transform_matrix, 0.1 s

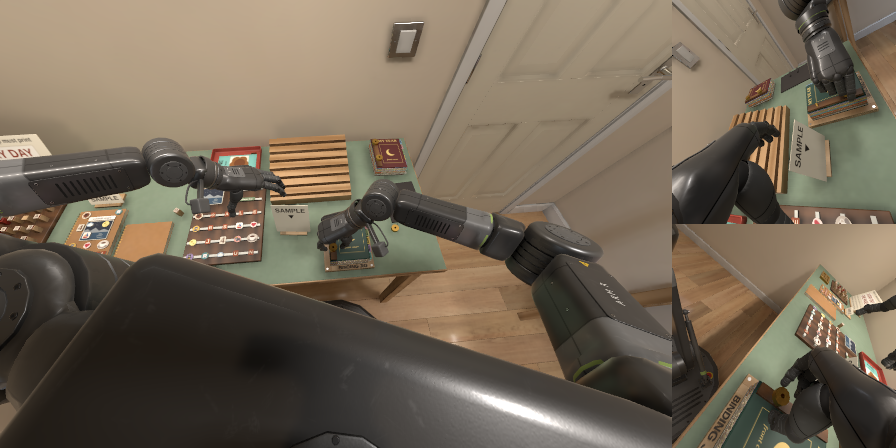R 281 96 78, 1 -1 -100, -41 91 -1, 20, tips 15 22 124, 15 72 126, 7 42 70, -10 40 61, -22 40 55. L 308 314 164, 0 -1 -100, -72 69 -1, 96, tips 15 23 116, 22 -117 117, 4 -117 119, -13 -118 115, -28 -113 96. Base. Head 17 62. Camera 52 22 668, 45 14 -88, 29 -96 0
right matrix: -0.910 -0.414 0.008 0.281 -0.414 0.910 -0.010 0.096 -0.004 -0.012 -1.000 0.078; gripper: 0.020; thumb: 0.015 0.022 0.124; index: 0.015 0.072 0.126; middle: 0.007 0.042 0.070; ring: -0.010 0.040 0.061; little: -0.022 0.040 0.055
left matrix: -0.691 -0.723 0.000 0.308 -0.723 0.691 -0.008 0.314 0.006 -0.006 -1.000 0.164; gripper: 0.096; thumb: 0.015 0.023 0.116; index: 0.022 -0.117 0.117; middle: 0.004 -0.117 0.119; ring: -0.013 -0.118 0.115; little: -0.028 -0.113 0.096
base: 0.000 0.000 0.000
head: 0.295 1.080

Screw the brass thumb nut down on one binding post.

right matrix: -0.611 -0.792 0.000 0.281 -0.792 0.611 -0.004 0.097 0.003 -0.002 -1.000 0.079; gripper: 0.021; thumb: 0.014 0.022 0.124; index: 0.015 0.073 0.126; middle: 0.007 0.043 0.073; ring: -0.010 0.041 0.065; little: -0.022 0.040 0.057
left matrix: -0.691 -0.723 0.001 0.308 -0.723 0.691 -0.009 0.314 0.005 -0.007 -1.000 0.165; index: 0.021 -0.117 0.117; middle: 0.004 -0.118 0.118; little: -0.028 -0.114 0.095
